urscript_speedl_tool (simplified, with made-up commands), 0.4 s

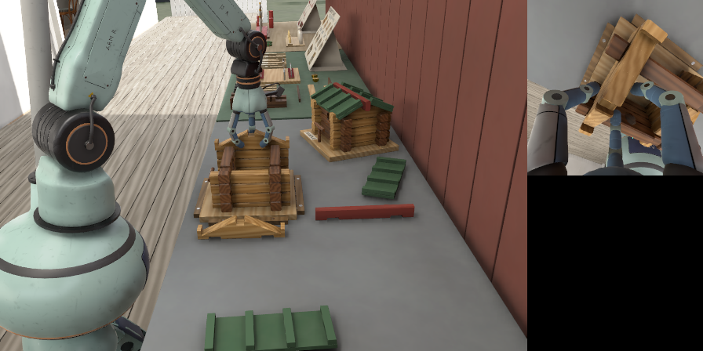R -52 467 1190, 0 100 7, -1 7 -100, 50, tips 0 -34 147, 28 17 147, -27 17 146. Base. Camera 604, -2 43 90, 100 5 0

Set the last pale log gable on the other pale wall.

speedl(in_tool([0.000, -0.001, -0.014, 0.00, 0.00, 0.00]), a=5)
rq_move(165)
set_thumb([0.000, 0.000, 0.000])
set_index([0.000, 0.000, 0.000])
set_middle([-0.003, 0.000, 0.000])
set_base([0.000, 0.000, 0.000])
